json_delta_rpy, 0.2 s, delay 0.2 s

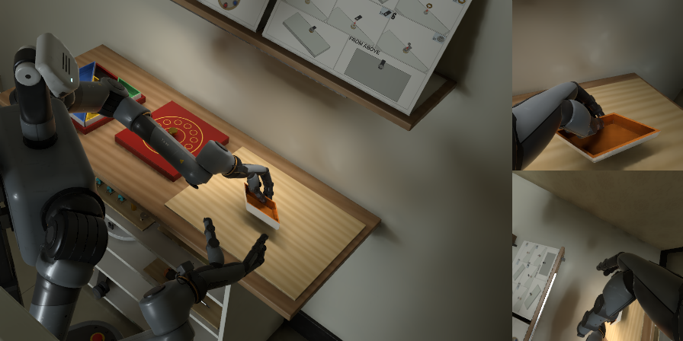R 355 -317 406, 53 84 13, 82 -48 -31, 96, tips 17 -13 122, 29 106 123, 6 107 125, -18 107 121. L 637 14 72, 24 -50 -84, -90 -44 1, 0, tips 16 -41 123, 24 -55 124, 6 -55 124, -13 -41 59. Base. Camera -78 -1035 1399, 39 61 -69, 89 -44 12

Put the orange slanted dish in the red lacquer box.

{"left": {"position": {"x": -3.3, "y": 3.2, "z": 5.5}, "rotation": {"roll": -0.1, "pitch": 0.1, "yaw": 10.0}, "thumb": {"thumb_x": 0.0, "thumb_y": -1.0, "thumb_z": -1.0}}}
